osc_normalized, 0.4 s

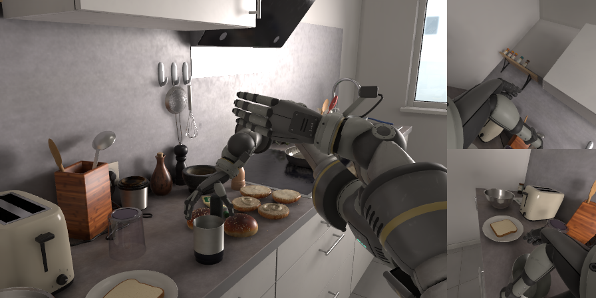R 607 -150 1048, -2 46 -89, 100 -2 -3, 81, tips 13 -13 101, 18 94 101, 3 96 101, -11 98 98, -23 95 80. L 540 85 1356, 27 -96 4, -92 -27 -28, 81, tips 13 10 103, 18 -89 104, 3 -90 105, -11 -90 102, -24 -88 86. Camera 714 713 1443, -15 -96 -25, -99 16 0

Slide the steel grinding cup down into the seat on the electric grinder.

[0.000, -0.113, 0.008, -0.173, -0.024, 0.404, -1.00, 0.000, 0.000, 0.000, -0.006, 0.001, -0.002, 0.000, -0.006, 0.000, 0.000, 0.000, 0.000, 0.000, 0.000, 0.000, 0.000, 0.000, 0.000, 0.000, 0.000, 0.000, -1.00, 0.000, 0.000, 0.000, 0.000, 0.000, 0.000, 0.000, 0.000, 0.000, 0.000, 0.000, 0.000, 0.000, 0.000, 0.000]
